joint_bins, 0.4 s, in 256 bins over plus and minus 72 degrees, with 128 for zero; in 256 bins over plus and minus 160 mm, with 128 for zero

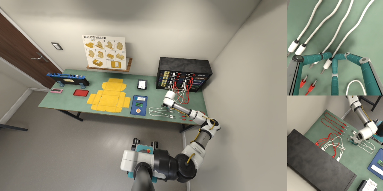R joints 72 44 -84 113 68 -96 62, 544 -208 833, 3 -17 -98, 99 10 1, 5, tips 0 -16 201, 5 2 200, -5 2 201. Torso joints 351. Base. Camera 73 4 1860, 50 8 -86, 16 -99 0

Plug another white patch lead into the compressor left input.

129 128 128 128 129 127 126 0 128 126 127 125 127 128 130 126 128 128 128 128 128
